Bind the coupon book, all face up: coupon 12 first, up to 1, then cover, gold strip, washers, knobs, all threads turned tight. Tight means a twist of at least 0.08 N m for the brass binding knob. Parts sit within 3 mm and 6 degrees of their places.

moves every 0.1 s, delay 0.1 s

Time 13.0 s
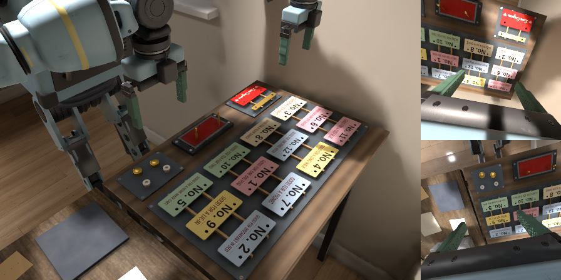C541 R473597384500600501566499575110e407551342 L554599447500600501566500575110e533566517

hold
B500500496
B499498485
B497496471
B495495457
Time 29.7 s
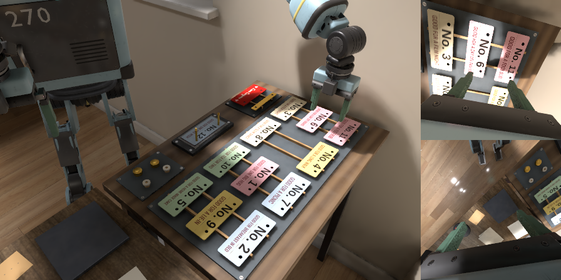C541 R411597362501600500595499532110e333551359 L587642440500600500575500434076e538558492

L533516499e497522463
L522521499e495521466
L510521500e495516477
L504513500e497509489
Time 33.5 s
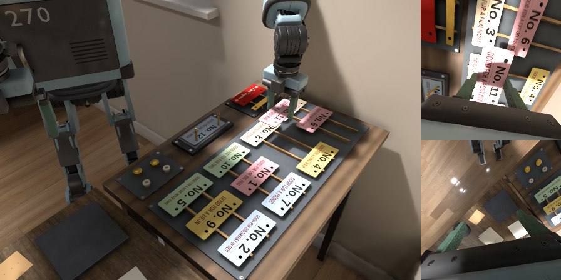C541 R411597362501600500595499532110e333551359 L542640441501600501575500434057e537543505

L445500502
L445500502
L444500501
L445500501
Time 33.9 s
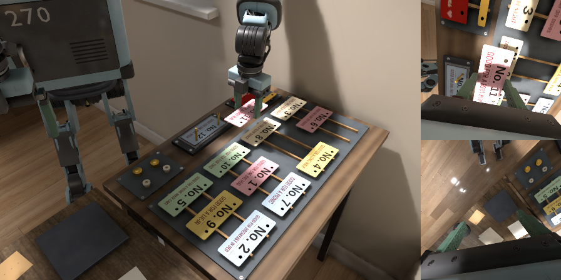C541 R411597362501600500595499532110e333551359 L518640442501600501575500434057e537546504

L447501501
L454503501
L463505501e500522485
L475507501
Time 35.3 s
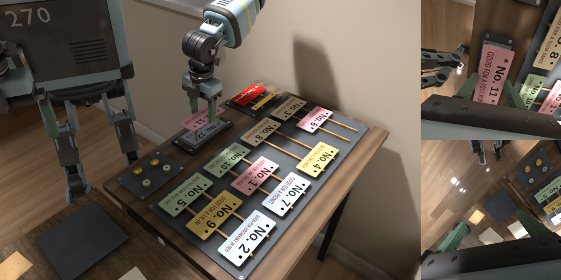C541 R411597362501600500595499532110e333551359 L492644442500600501575500434057e537559496

L501505500
L500506500
L500506500
L500505500
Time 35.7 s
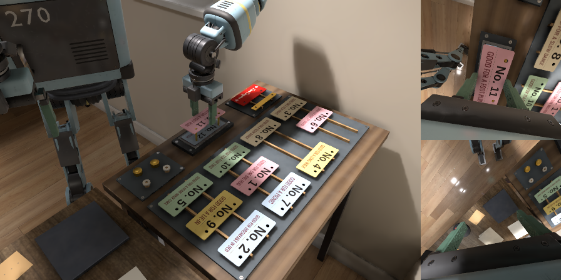C541 R411597362501600500595499532110e333551359 L492646442500600501575500434057e537561496

L500505500
L500500500
hold
hold
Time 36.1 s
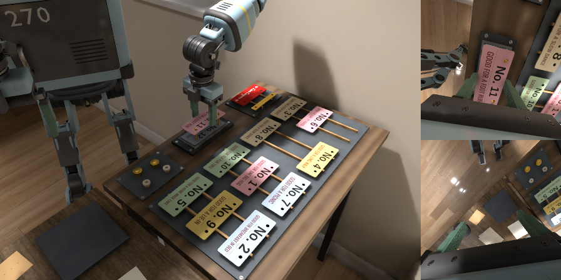C541 R411597362501600500595499532110e333551359 L492646442501600501575500434057e537561496

hold
hold
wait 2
L500499501
L499498501
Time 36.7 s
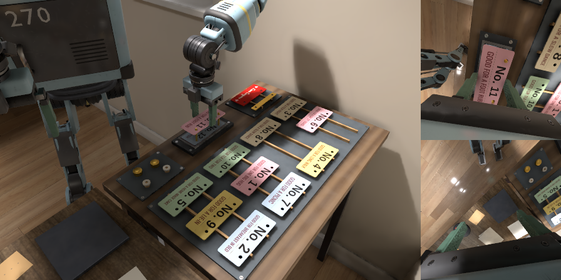C541 R411597362501600500595499532110e333551359 L492646442500600501575500434057e537561496

hold
hold
L500503500
L500505500
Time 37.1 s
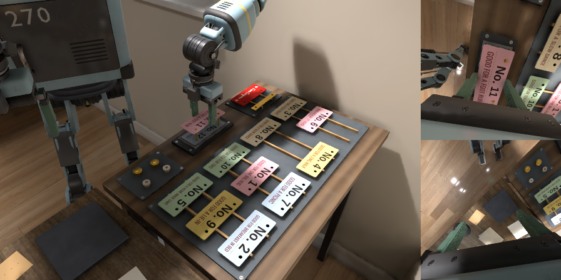C541 R411597362501600500595499532110e333551359 L492646442500600501575500434057e537561496

L500506501
L500505500
L500505500
L500506500
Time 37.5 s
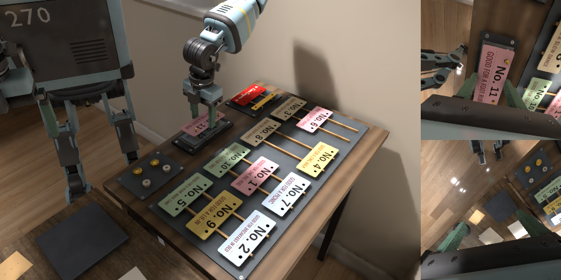C541 R411597362501600500595499532110e333551359 L492649443500600501575500434057e537562496

L500506500
L500505500
L501505500
L501506500
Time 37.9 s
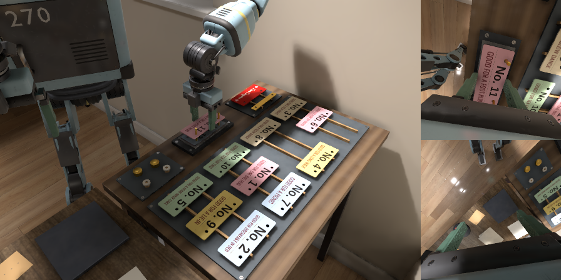C541 R411597362501600500595499532110e333551359 L492651443500600501575500434057e537563495

L500506500
L499505500
L499505500
L500505500
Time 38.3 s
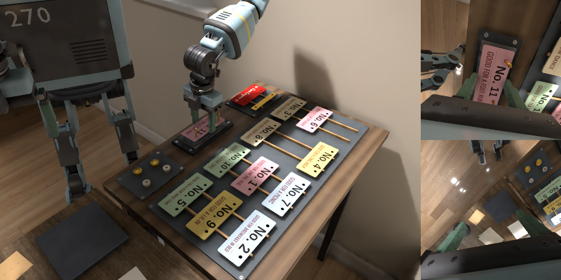C541 R411597362501600500595499532110e333551359 L492654443500600501575500434057e536565495

L500506500
L500505500
hold
hold
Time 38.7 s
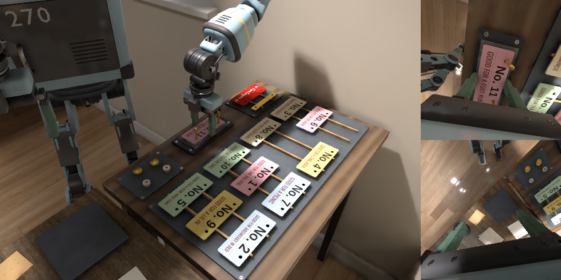C541 R411597362501600500595499532110e333551359 L492655443500600501575500434057e536566495

L501500500500500500510
L501500500500500500508
L500500500
L500495500
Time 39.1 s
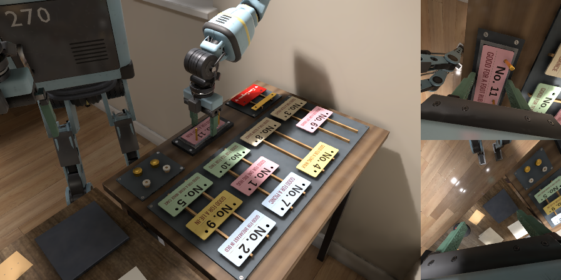C541 R411597362501600500595499532110e333551359 L492655443500600501575500434065e536566495

L500488500
L502478496
L505470491500500500511
L511472478
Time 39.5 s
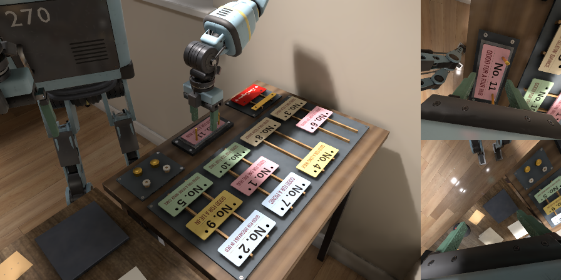C541 R411597362501600500595499532110e333551359 L493647441501600501575500434072e537561496

L517481466
L521491457
L524497455
L523503456
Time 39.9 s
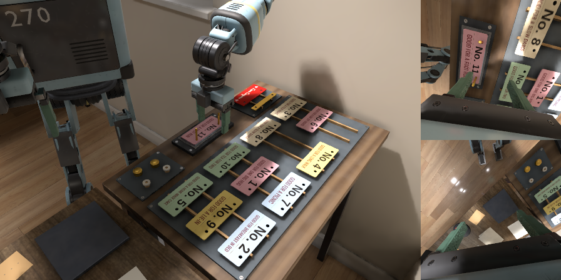C541 R411597362501600500595499532110e333551359 L502642424500600501575501434076e537565488

L521509460
L515515470
L509520481
L505519491e497507491
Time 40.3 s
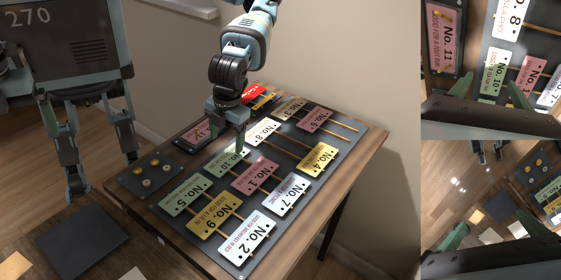C541 R411597362501600500595499532110e333551359 L508648411500600501575501434076e535572480

L502514497
L501506500
L499503501
hold
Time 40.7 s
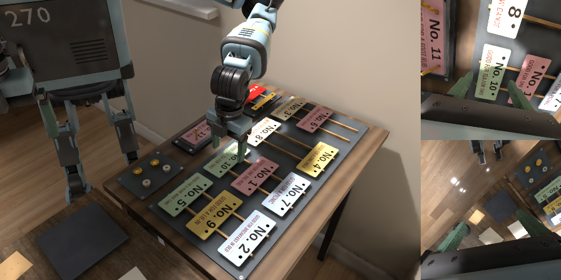C541 R411597362501600500595499532110e333551359 L509651410500600501575500434076e535573478

hold
hold
L500506500500500500492
L500513500
L500515500
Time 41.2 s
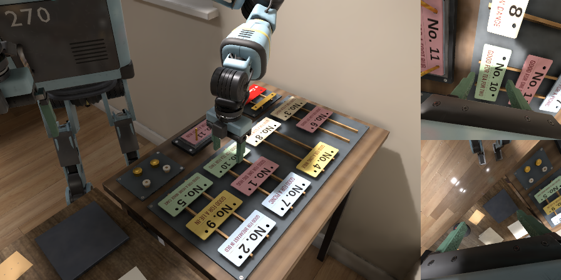C541 R411597362501600500595499532110e333551359 L509654410500600501575500434068e534574478

L500511500
L500506500501500500500
hold
hold
